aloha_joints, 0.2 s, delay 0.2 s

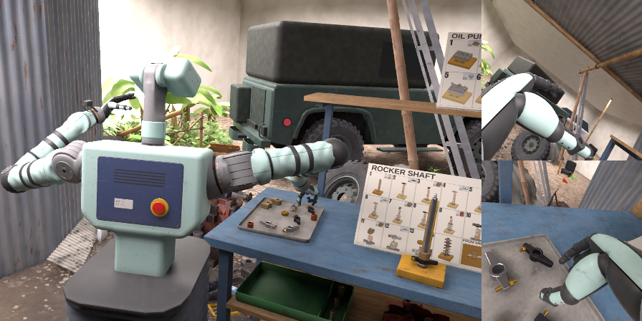R joints 82 84 -97 101 -153 68 -64, 560 -447 62, 36 15 -92, 38 -93 0, 29, tips 13 10 104, 13 68 105, 6 36 62. L joints 24 65 12 119 108 -19 63, 482 254 430, 22 -96 15, -89 -26 -37, 81, tips 13 10 103, 18 -89 104, 3 -89 105. Torso joints 240. Base. Camera -983 -384 633, 96 13 -26, 15 -99 5
[0.413, 1.136, 0.207, 2.085, 1.888, -0.330, 1.091, 1.00, 0.013, 0.010, 0.103, 0.018, -0.089, 0.104, 0.003, -0.089, 0.105, 1.435, 1.472, -1.691, 1.765, -2.673, 1.180, -1.124, 0.36, 0.013, 0.010, 0.104, 0.013, 0.068, 0.105, 0.006, 0.036, 0.062, 0.240, 0.000, 0.000, 0.000]

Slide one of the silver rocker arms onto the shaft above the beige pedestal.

[0.410, 1.136, 0.209, 2.088, 1.887, -0.329, 1.092, 1.00, 0.013, 0.010, 0.103, 0.018, -0.089, 0.104, 0.003, -0.089, 0.105, 1.453, 1.349, -1.693, 1.594, -2.545, 0.933, -1.285, 0.37, 0.013, 0.010, 0.104, 0.013, 0.068, 0.105, 0.006, 0.036, 0.062, 0.240, 0.000, 0.000, 0.000]
